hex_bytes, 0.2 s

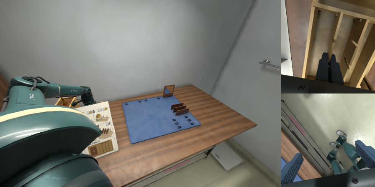R 432 204 -7, 0 100 -1, 0 -1 -100, 110. L -357 557 544, 0 100 0, -22 0 98, 3. Base. Head 40 34. Camera 624, 0 56 83, 100 0 0

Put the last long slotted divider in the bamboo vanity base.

80080080080080080000080280082E800800800FF9800800800800800
